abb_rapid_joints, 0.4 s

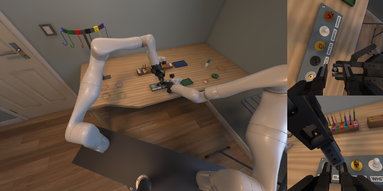R joints -10 62 -50 112 3 -35 31, 625 36 95, 60 68 -43, 64 -73 -26, 13. L joints -7 64 -57 54 24 72 5, 650 59 120, -10 -45 -89, -55 -72 43, 31. Camera 14 21 717, 57 17 -81, 29 -96 0
T_ROB_R: MoveAbsJ [-9.8,62.3,-50.1,112.4,3.1,-35.0,31.1], vmax, fine, tool0;
T_ROB_R: g_MoveTo 12.8;
T_ROB_L: MoveAbsJ [-7.2,64.3,-57.4,54.0,23.7,72.4,4.6], vmax, fine, tool0;
T_ROB_L: g_MoveTo 30.6;

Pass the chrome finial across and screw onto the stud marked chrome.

T_ROB_R: g_MoveTo 0.0;
T_ROB_L: g_MoveTo 0.0;
